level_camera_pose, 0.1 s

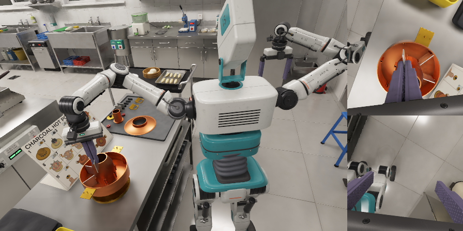R 508 530 1068, 0 100 0, 100 0 6, 128. L -368 594 584, 0 100 0, -96 0 -28, 2. Base. Camera 859, -5 57 82, 100 8 0
R627633517500600500600500506128 L408648396500600500404500472002 B500500500

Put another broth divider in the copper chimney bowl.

L408653395500600500404500472000
